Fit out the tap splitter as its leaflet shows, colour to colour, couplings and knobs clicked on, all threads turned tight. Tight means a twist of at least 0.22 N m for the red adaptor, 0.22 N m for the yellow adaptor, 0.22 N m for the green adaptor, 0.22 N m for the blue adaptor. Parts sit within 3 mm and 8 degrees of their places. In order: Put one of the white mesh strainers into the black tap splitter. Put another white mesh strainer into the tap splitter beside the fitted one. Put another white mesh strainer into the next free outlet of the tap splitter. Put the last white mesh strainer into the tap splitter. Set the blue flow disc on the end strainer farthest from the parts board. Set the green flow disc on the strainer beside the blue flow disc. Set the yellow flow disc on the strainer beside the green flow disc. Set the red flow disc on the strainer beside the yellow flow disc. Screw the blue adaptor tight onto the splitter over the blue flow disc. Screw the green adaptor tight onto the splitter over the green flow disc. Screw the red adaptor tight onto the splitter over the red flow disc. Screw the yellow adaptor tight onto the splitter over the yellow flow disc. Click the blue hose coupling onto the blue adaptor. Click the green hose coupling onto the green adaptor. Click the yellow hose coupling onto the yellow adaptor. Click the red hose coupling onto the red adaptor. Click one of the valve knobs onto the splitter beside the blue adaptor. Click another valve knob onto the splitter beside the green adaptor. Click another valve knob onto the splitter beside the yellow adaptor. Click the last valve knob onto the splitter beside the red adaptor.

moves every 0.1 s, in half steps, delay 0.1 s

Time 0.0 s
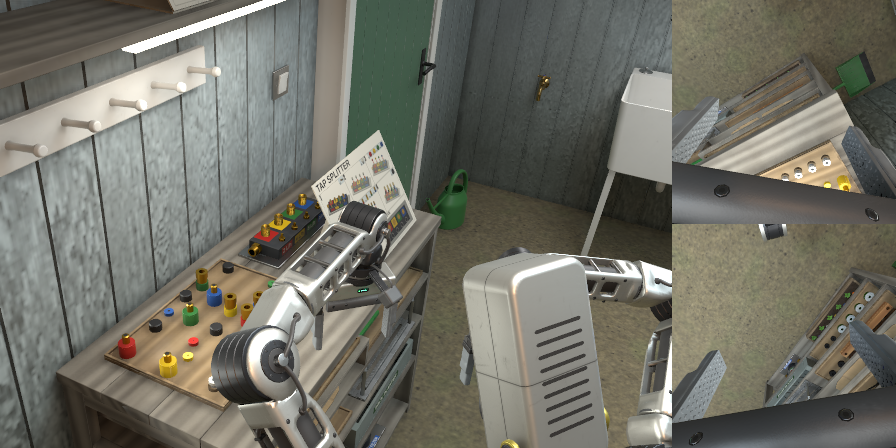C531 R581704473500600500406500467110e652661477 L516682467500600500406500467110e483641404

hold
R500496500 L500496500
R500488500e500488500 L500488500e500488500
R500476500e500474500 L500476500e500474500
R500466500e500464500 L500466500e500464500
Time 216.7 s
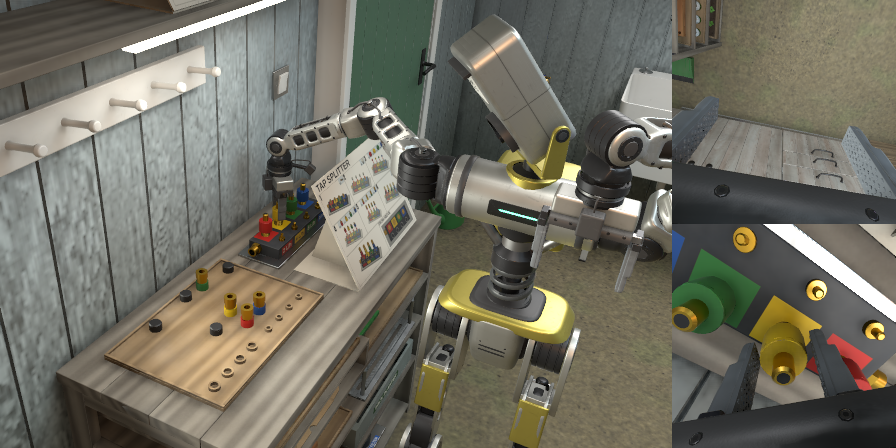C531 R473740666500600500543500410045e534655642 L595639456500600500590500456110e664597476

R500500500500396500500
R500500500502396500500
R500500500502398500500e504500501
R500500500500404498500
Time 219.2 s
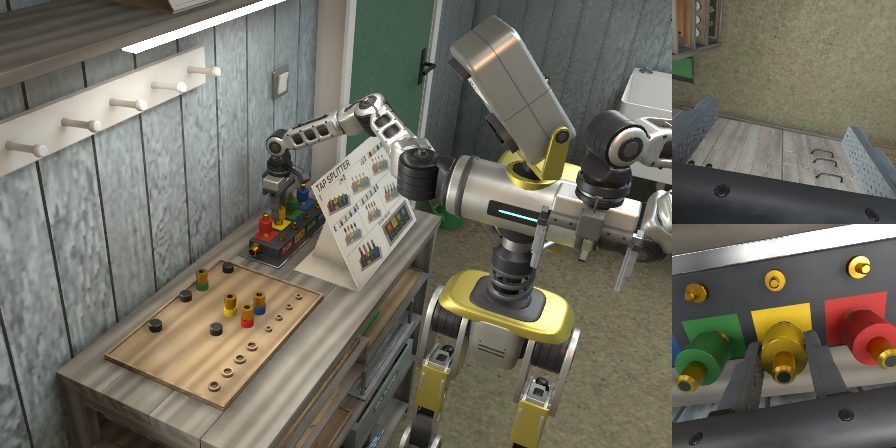C531 R472740666500600500463500407035e532652641 L595639456500600500590500456110e663597477

R500500500500602502500e490484497
R500500500500602502500
R502500500502604500500
R502500502502604500500
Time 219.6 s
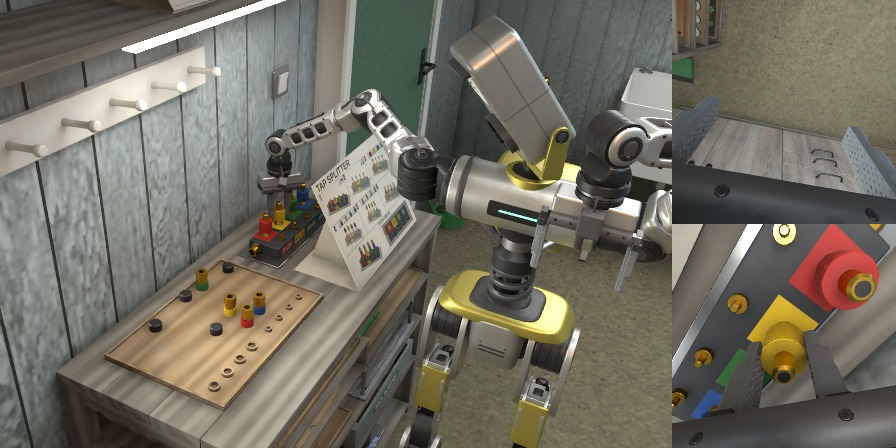C531 R472740666500600500405500469035e529649641 L595639456500600500590500456110e663597477

R502500502500602502500
R502500502502602500500e485480492
R502500500502604500500
R502500500502604500500
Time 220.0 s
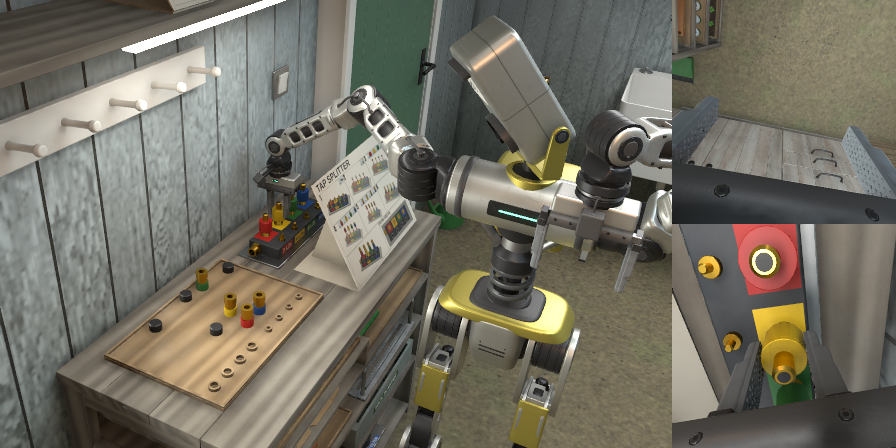C531 R472741666500600500411500545035e527646639 L595638456500600500590500456110e663597477

R502500500502602500500
R502500500502602500500
R502500500502596500500e480480487
R502500500502560500500
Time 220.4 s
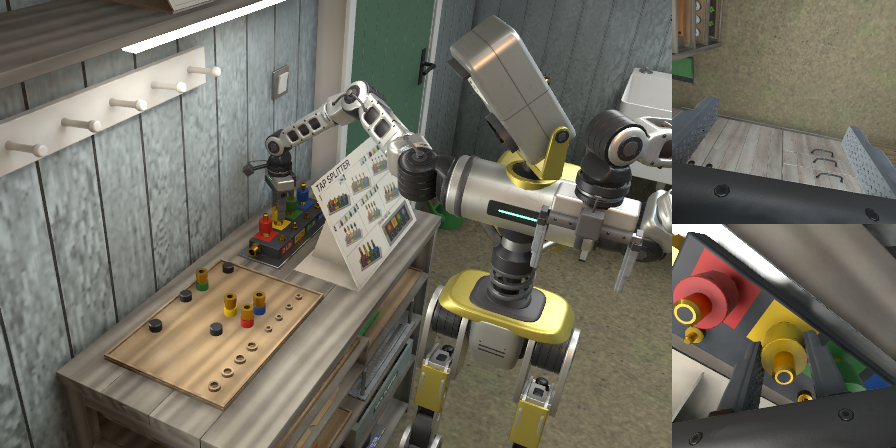C531 R472741666500600500469500595035e523643637 L595638456500600500590500456110e663597477

hold
hold
R502500500502500500500
hold
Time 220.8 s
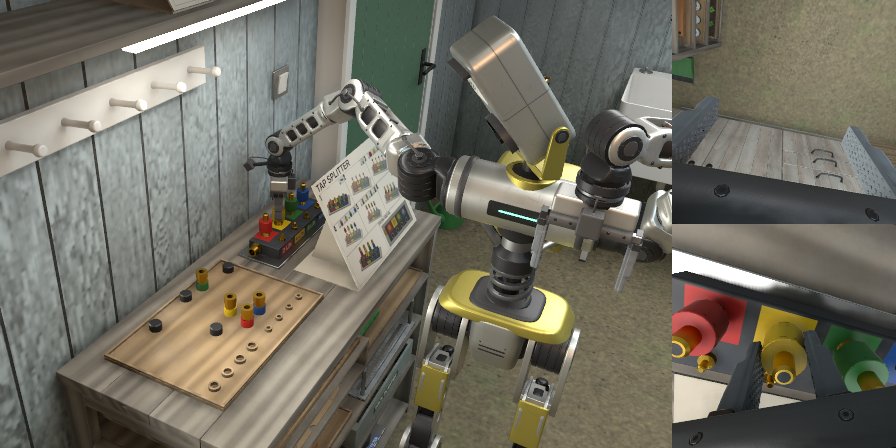C531 R472741666500600500495500600035e521642636 L595638456500600500590500456110e663597477

hold
R502500500500498500510
R502498500500492500500
R500498500502456500500
R498500500502416500500
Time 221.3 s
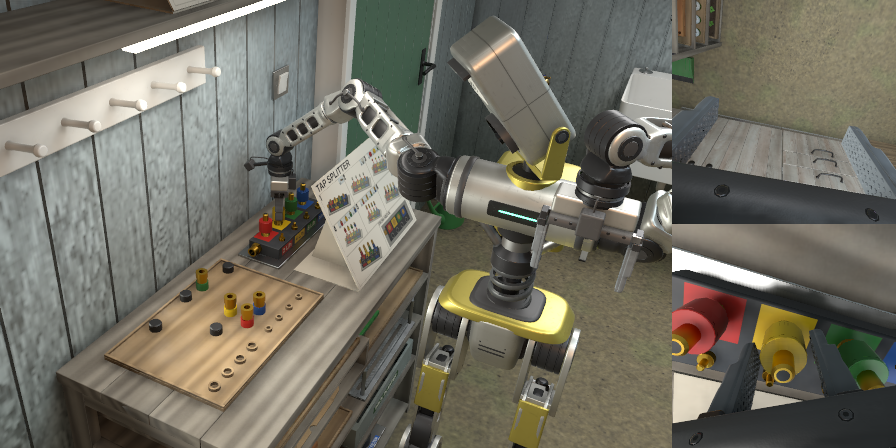C531 R473740666500600499493501600045e522642637 L595638456500600500590500456110e663597477

R498502500500400500500
R500500502500398500500
R500500502500398500500
R500500500500398500500
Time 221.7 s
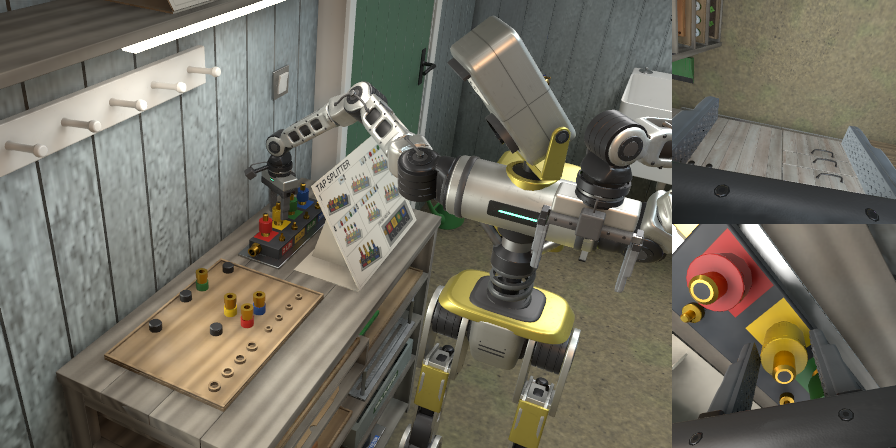C531 R472740666500600500431500572045e526645639 L595638456500600500590500456110e663597477

R500500500502398500500e507508505
R500500500502398498500
R500500500500396498500
R500500500500396500500
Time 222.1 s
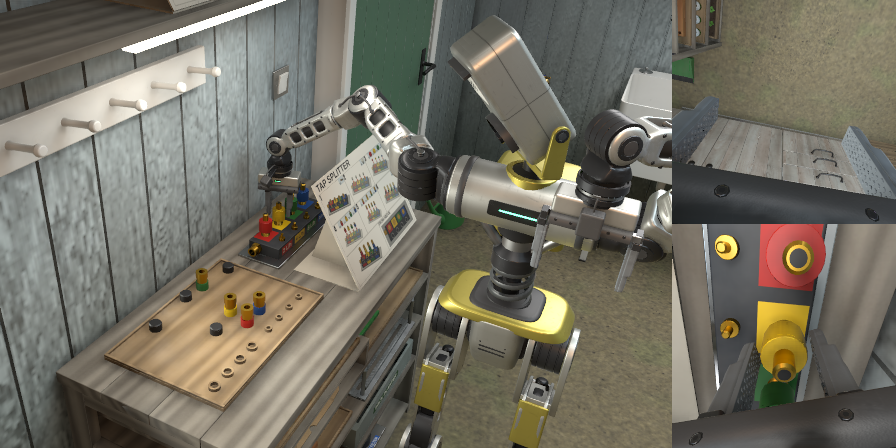C531 R472740666500600501400500503045e528647640 L595638456500600500590500456110e663597477

R500500500500398500500
R500500500500398500500
R500500500500398500500
R500500500500398500500
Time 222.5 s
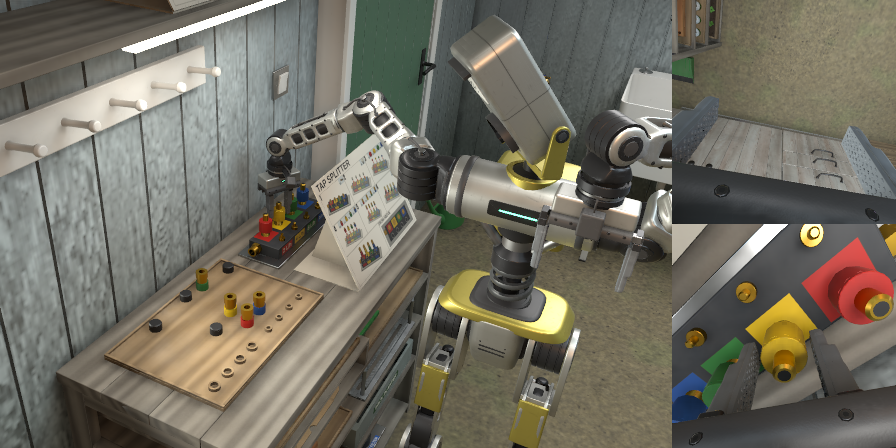C531 R472740666500600500421500439045e531651641 L596639456500600500590500456110e663597477

R502500500500396498500
R500500500500396498500
R500500500500398500500e504504501
R500500500500398500500
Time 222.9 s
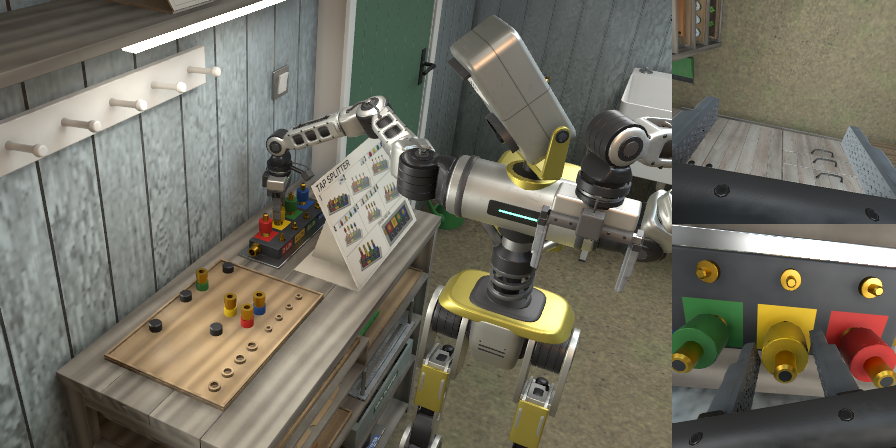C531 R473740666500600500487500401045e533654642 L596639456500600500590500456110e663597477

R500500500500398500500
R498500500500398500500
R500500500500396500500
R500500500500396500500
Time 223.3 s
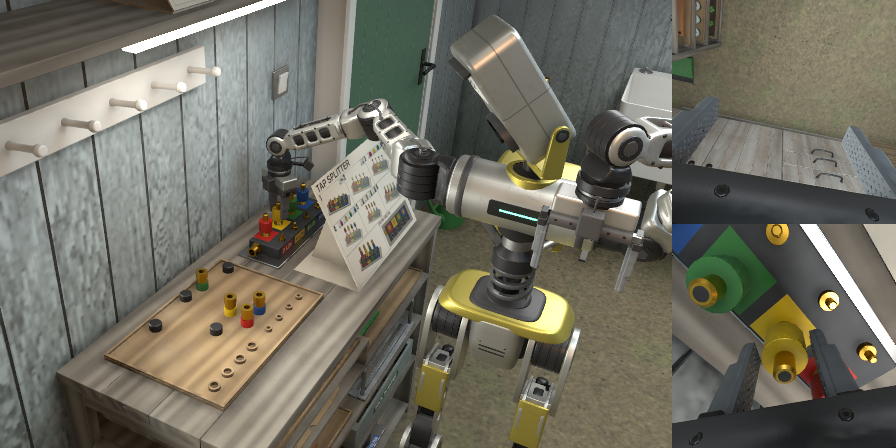C531 R472740666500600500560500420045e534656642 L596639456500600500590500456110e664597477

R500500500500398500500
R500500500502404500500
R500500500502440500500
R500500500500480500500
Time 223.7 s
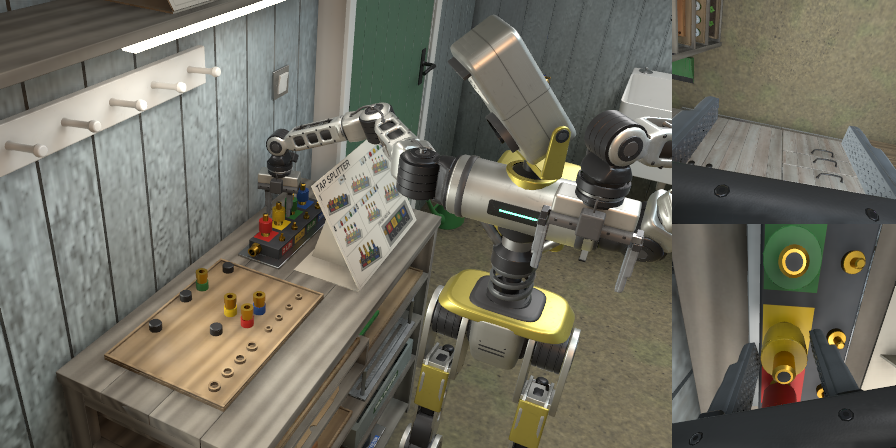C531 R472740666500600500600500493045e535658642 L595639456500600500590500456110e664597477

hold
R500500500500500500481
hold
hold
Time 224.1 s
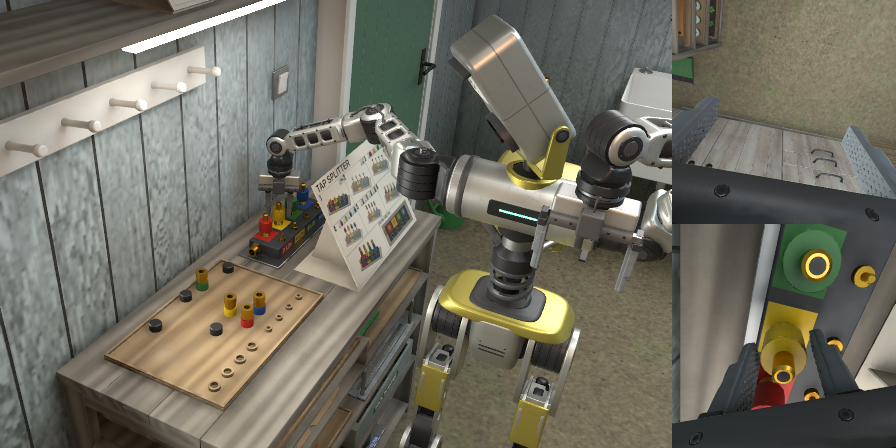C531 R472740666500600500600500502045e535659642 L595639456500600500590500456110e664597477

hold
R500500500500508500500
R500500500500544500500
R500500500500582500500e494488499
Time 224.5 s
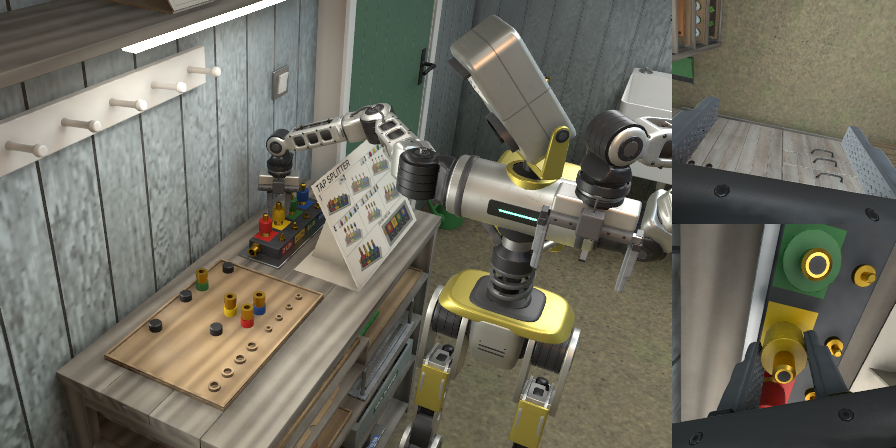C531 R472740666500600500600500500035e535659642 L595638456500600500590500456110e664597477

R500500500500598500500
R500500500500602500500
R500500500500604500500
R500500500500604500500
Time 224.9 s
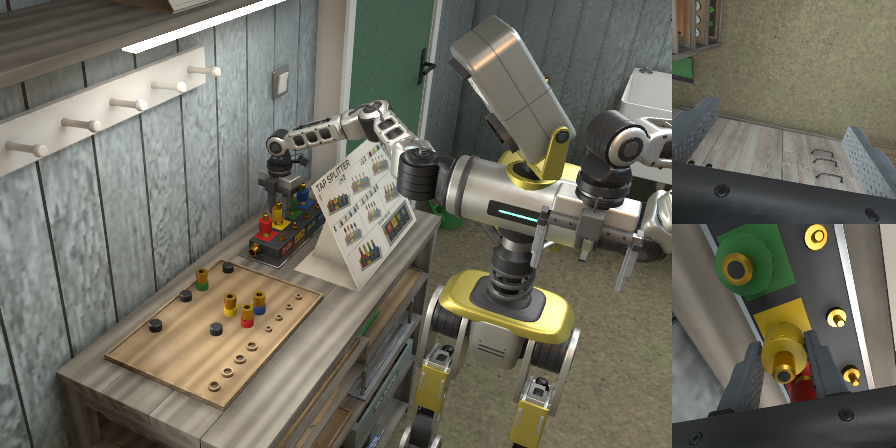C531 R472740666500600500577500437035e534657642 L596639456500600500590500456110e663597477

R500500500500602502500
R500500500500602502500e492486499
R500500500500604502500
R500500500500604502500
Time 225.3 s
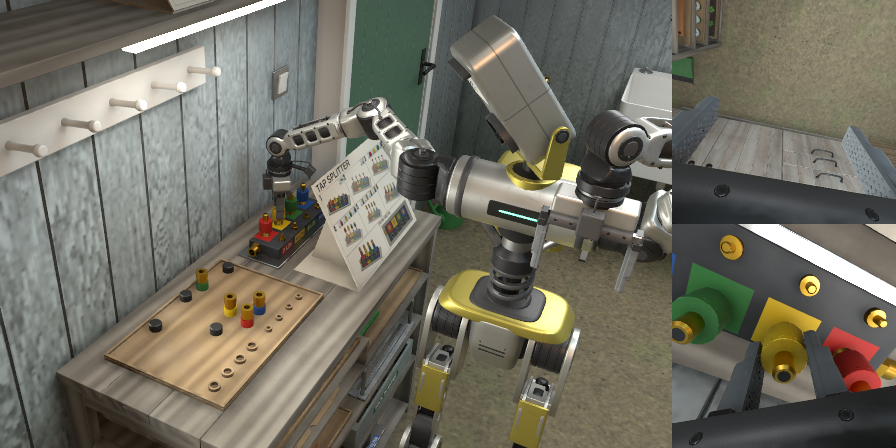C531 R473740666500600500511500401035e533654642 L596639456500600500590500456110e663597477

R500500500500604500500
R500500502500602500500
R500500502500602502500
R500500502500604502500e488482496
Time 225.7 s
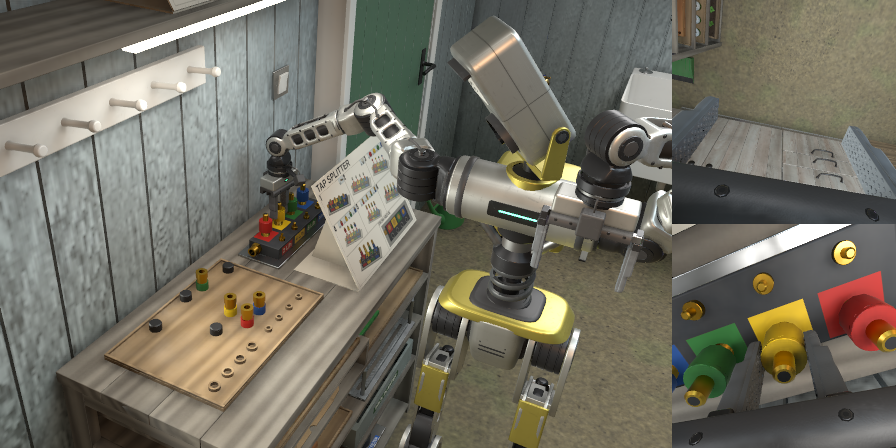C531 R472741666500600500438500422035e531652641 L596638456500600500590500456110e663597477

R500500502500604502500
R500500502500604500500
R500500502502602502500
R500500502502602502500
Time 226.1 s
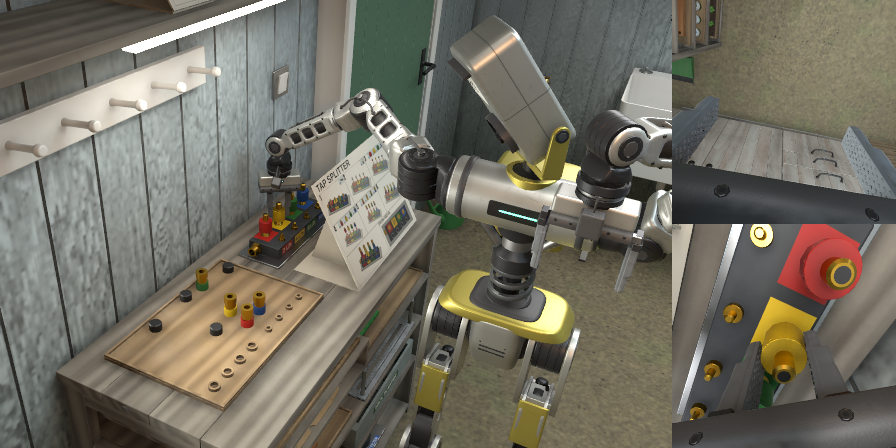C531 R472741666500600500401500489035e529649640 L595639456500600500590500456110e663597477

R500500502502604500500
R500500502502604500500
R500500502502602500500
R502500502502602500500
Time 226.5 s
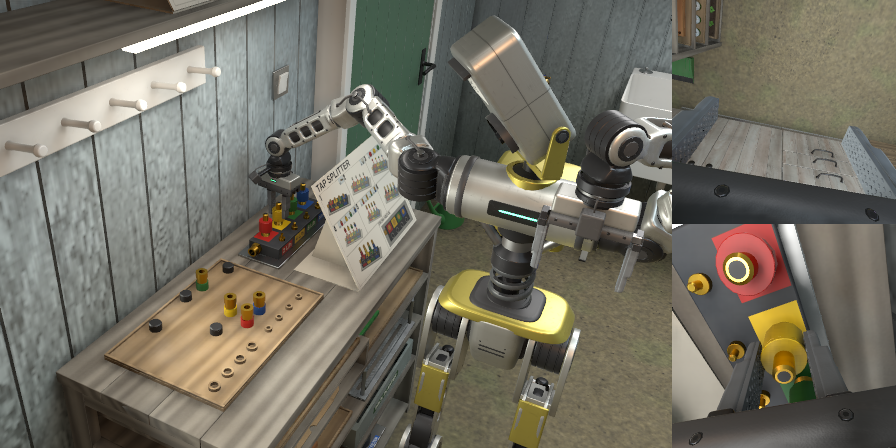C531 R472741666500600500422500562035e526646639 L596639456500600500590500456110e663597477

R502500502502602500500e479480489
R502500502502596500500
R502500500502560500500
R502500500502522500500
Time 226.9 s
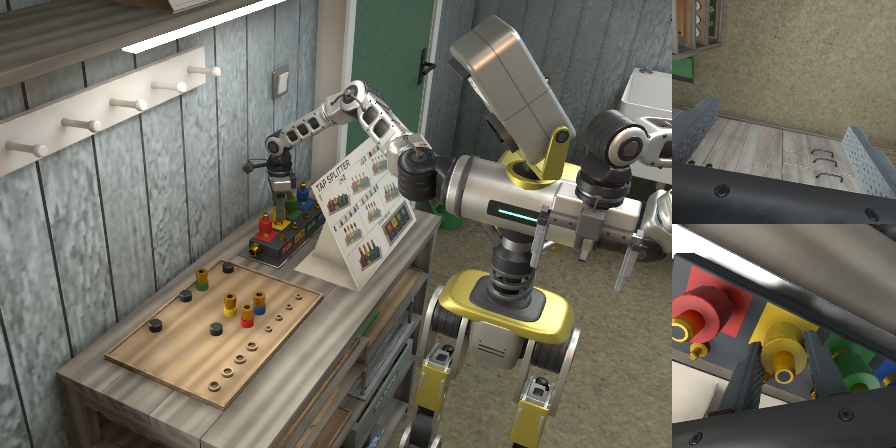C531 R472741666500600500486500599035e522643637 L595638456500600500590500456110e663597477

hold
hold
R502500500502498500510
R500498500502490500500
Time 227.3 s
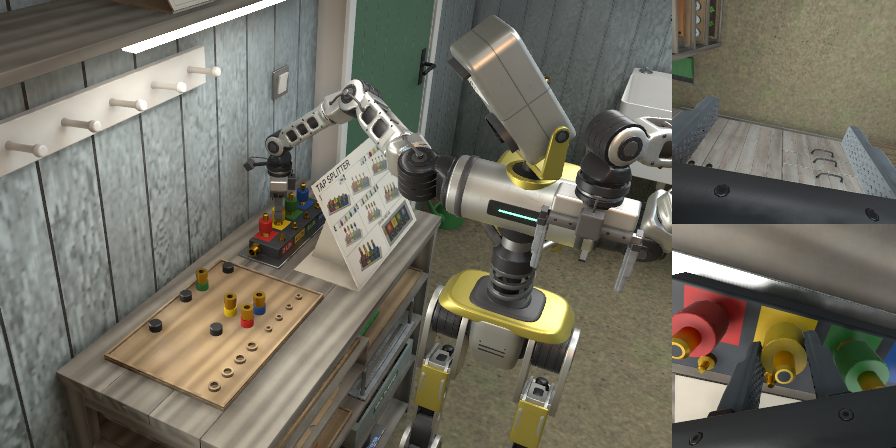C531 R472741666500600500496500600035e522642637 L595639456500600500590500456110e663597477

R500498500502454500500
R500500500500418500500
R500500500500400500500
R500500500500398500500
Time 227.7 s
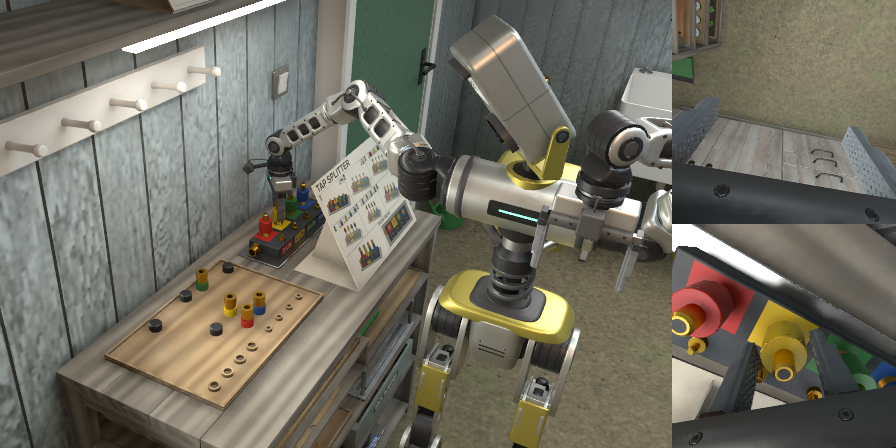C531 R472740666500600500464500593045e524643638 L596639456500600500590500456110e663597477

R498500500500398500500
R500500500500398500500
R500500500500398500500e510508503
R500500500500396500500
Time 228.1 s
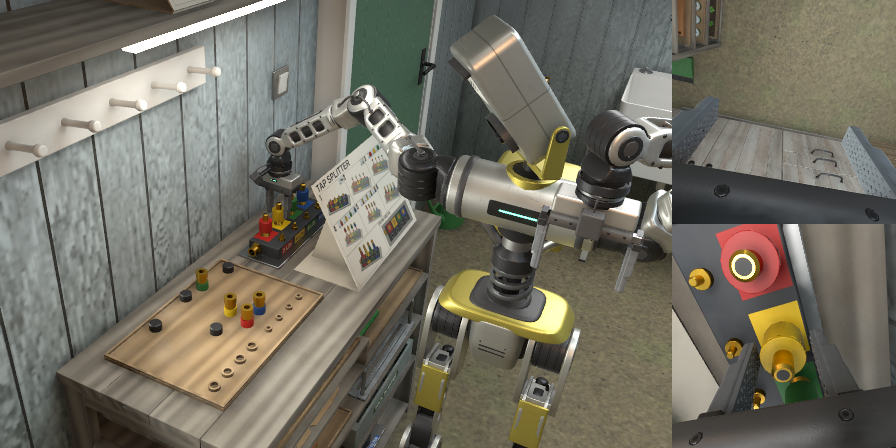C531 R472740666500600500409500541045e528647640 L595639456500600500590500456110e663597477

R498500500500396500500
R500502500500398500500
R500500500502398500500
R500500500502398500500
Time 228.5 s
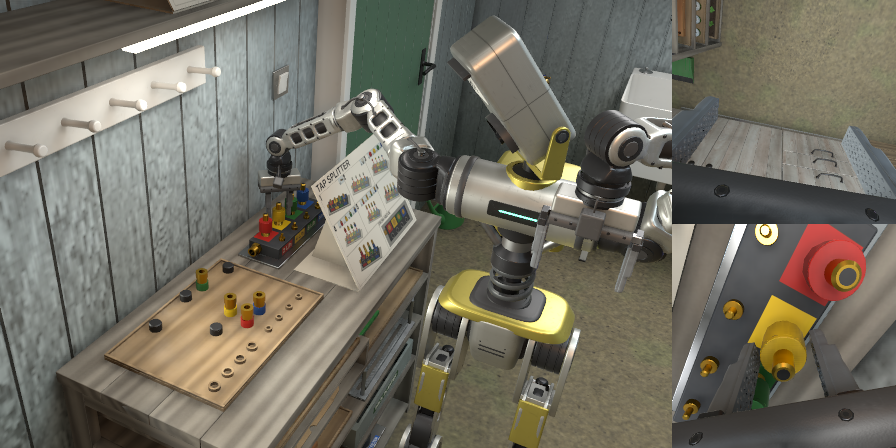C531 R472741666500600500406500465045e530650641 L595638456500600500590500456110e663597477

R500500500500398498500
R500500500500398498500
R500500500500396500500
R500500500500396500500
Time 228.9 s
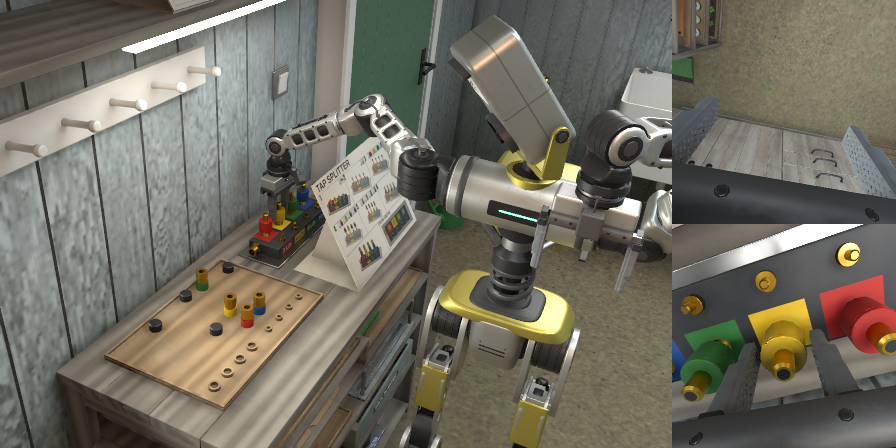C531 R472740666500600500458500409045e532653642 L595638456500600500590500456110e663597477

R500500500500398500500e504506501
R500500500500398500500
R500500500500396500500
R500500500500396500500
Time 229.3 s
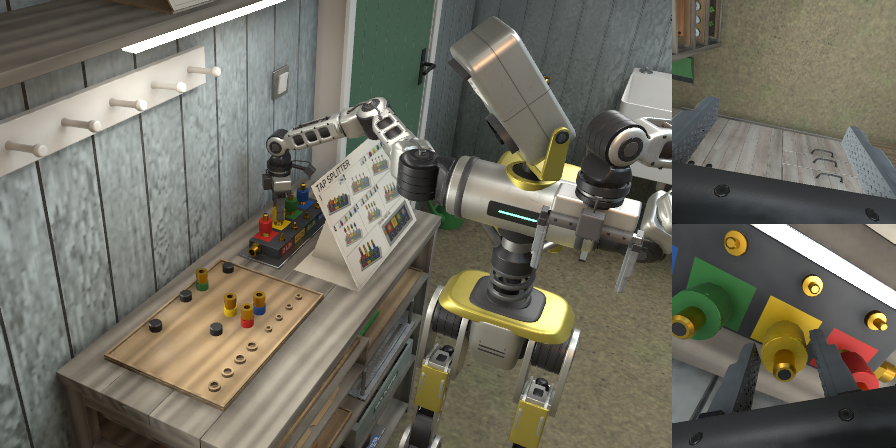C531 R472740666500600500534500406045e534655642 L596639456500600500590500456110e663597477

R502500500502398500500
R500500500502398500500
R500500500500398498500
R500502500500404498500
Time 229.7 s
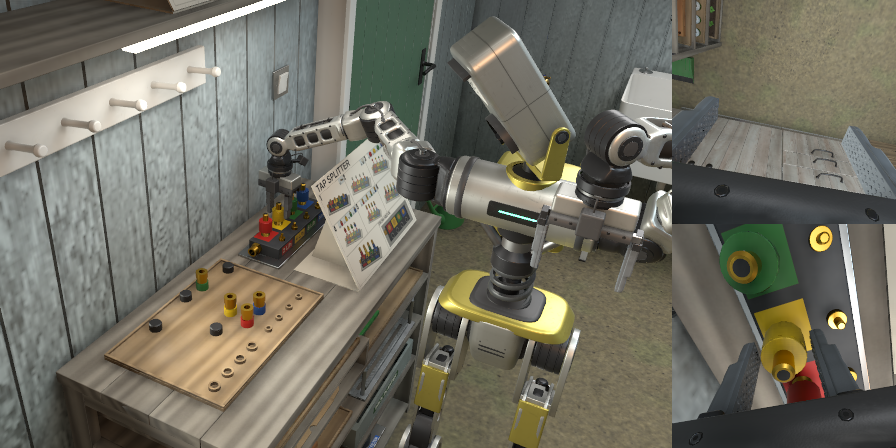C531 R472740666499600500590501457045e535658642 L596638456500600500590500456110e663597477

R498500500500440500500
R500500500
R500500500500498500500
R500500500500500500481
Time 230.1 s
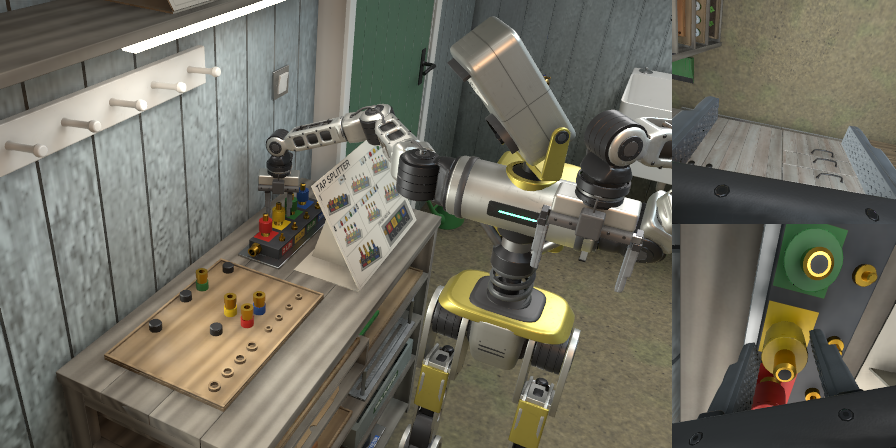C531 R472740666500600500600500502045e535659642 L596638456500600500590500456110e663597477

hold
hold
hold
R500500500500508500500e496492499
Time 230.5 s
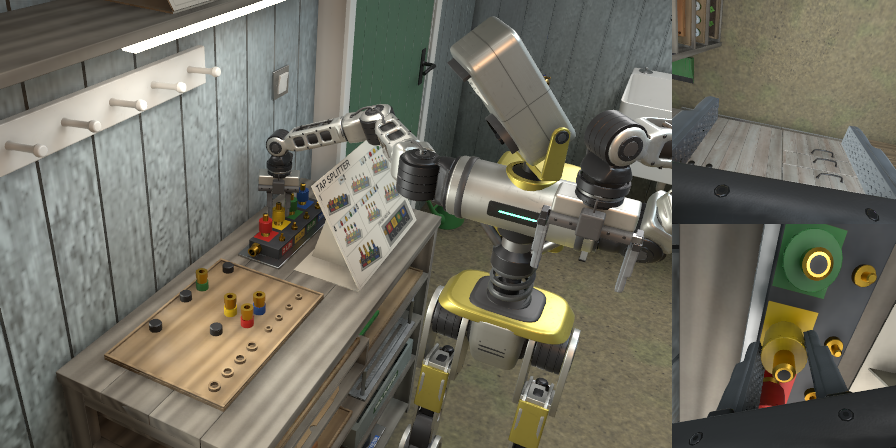C531 R472740666500600500600500502035e535659642 L596639456500600500590500456110e663597477

R500500500500544500500
R500500500500582500500
R500500500500600500500
R500500500500604502500
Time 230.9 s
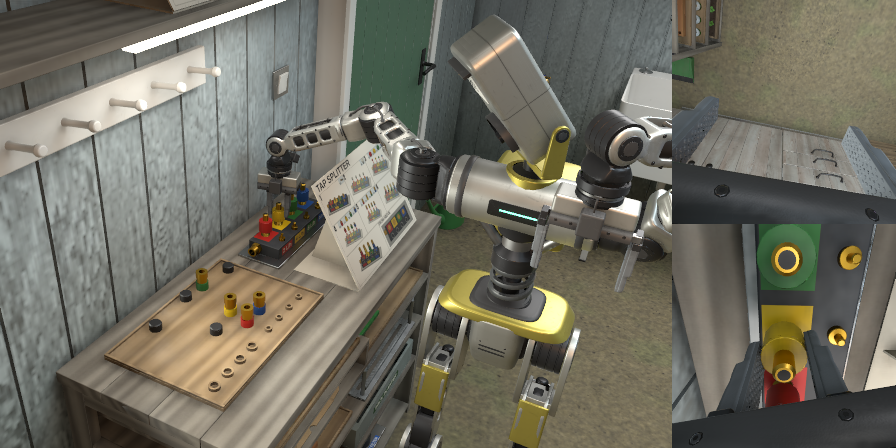C531 R472741666500600500595500470035e534658642 L595639456500600500590500456110e664597477

R500500500500604502500
R500500500500604502500
R500500500500604502500e492486499 Le500502500
R500500500500604500500
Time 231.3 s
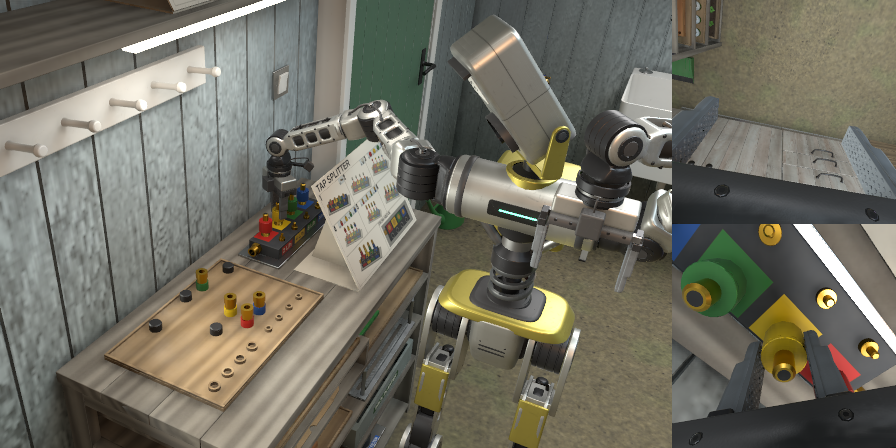C531 R472741666500600500546500411035e534656642 L595639456500600500590500456110e664597477

R500500500500604500500
R500500500502604500500
R500500500502604500500
R500500502500604500500
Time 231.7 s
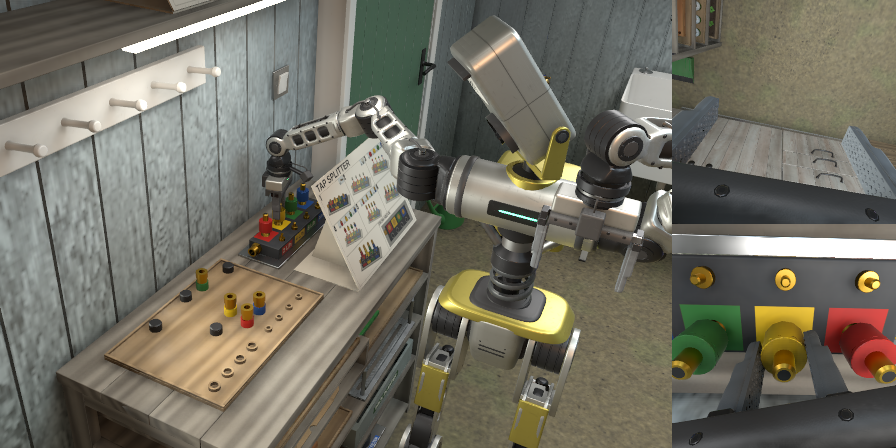C531 R472741666500600500470500405035e532654642 L596638456500600500590500456110e663597477

R500500502500604500500
R500500502502604500500e488484496
R500500502502604500500
R500500502500604500500
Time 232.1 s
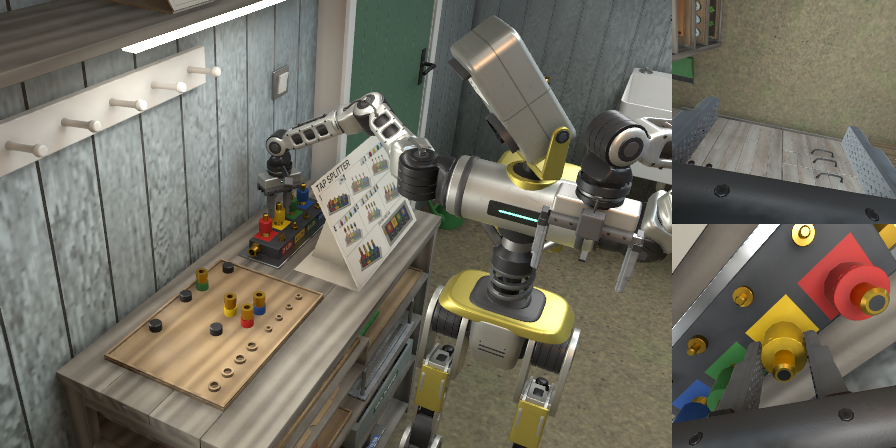C531 R472741666500600500411500454035e531651641 L596639456500600500590500456110e663597477

R500500502500604500500e485478492
R500500502502604500500
R500500502500604500500
R500500502500604500500
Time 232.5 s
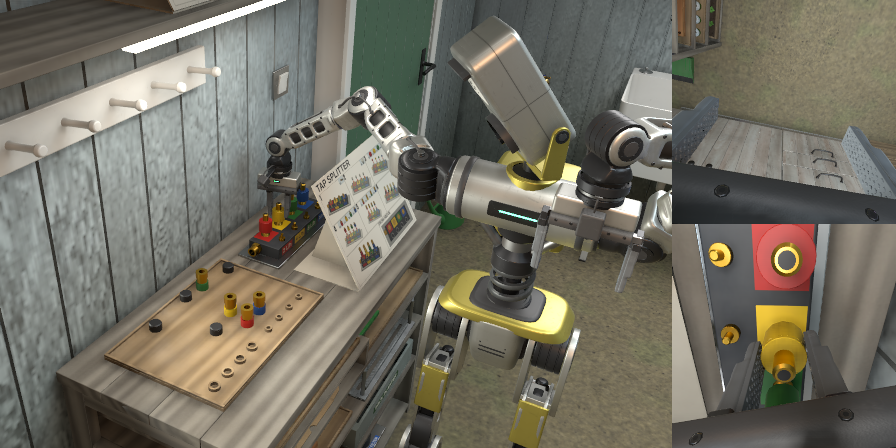C531 R472741666500600500405500531035e527647640 L596639456500600500590500456110e663597477

R500500502500604500500
R500500502500596500500
R500500500500560500500
R500500500500524500500
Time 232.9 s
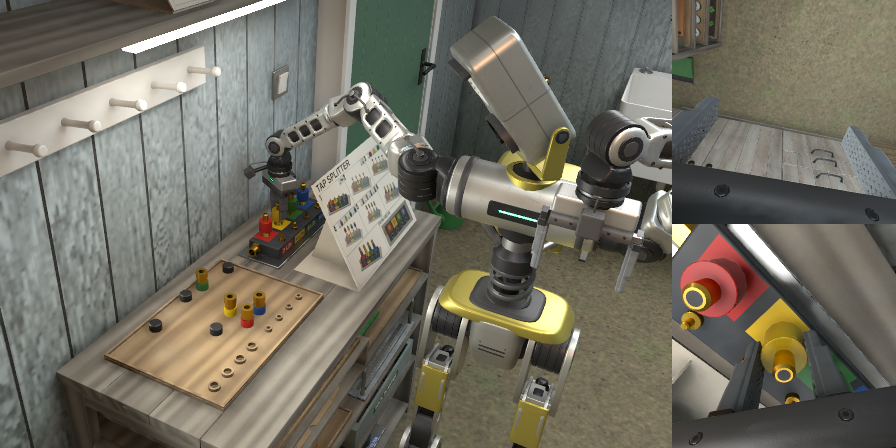C531 R472741666500600500445500583035e525644638 L596639456500600500590500456110e663597477

hold
hold
R500500502500504500513
hold
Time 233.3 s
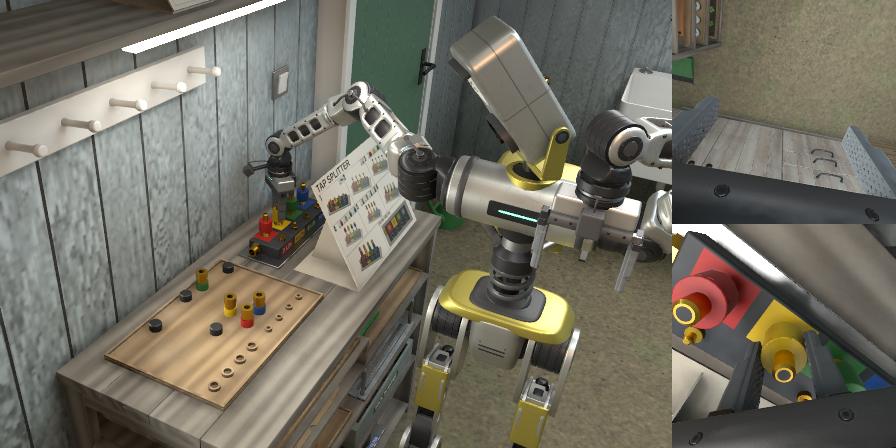C531 R472741666500600500459500591035e524644638 L595639456500600500590500456110e663597477

hold
hold
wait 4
R500500498
hold
